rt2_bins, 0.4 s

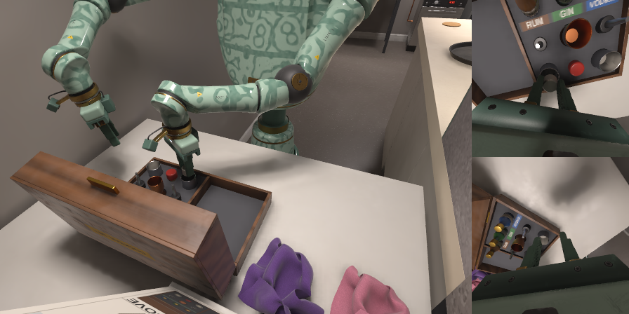R 542 -227 168, -14 10 -99, -57 -82 0, 37. L 483 -31 93, 0 -1 -100, -35 -94 1, 27. Base. Camera 857 398 584, -63 -44 -64, -54 84 -5

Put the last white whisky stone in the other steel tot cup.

0 128 128 128 128 128 128 170 128 128 120 128 128 128 204 128 128 128
